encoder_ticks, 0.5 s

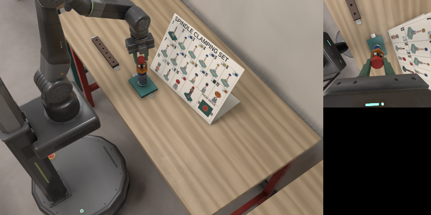R joints -2 19 103 0 57 105, 433 -55 1041, 0 0 -100, 97 -23 0, 35. Torso joints 499. Base. Camera -72 -977 2249, 30 46 -83, 83 -55 0
2030,2269,3224,2048,2700,3239,35,499,0,0,2048

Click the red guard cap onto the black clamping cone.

2030,2269,3224,2048,2700,3240,50,499,0,0,2048
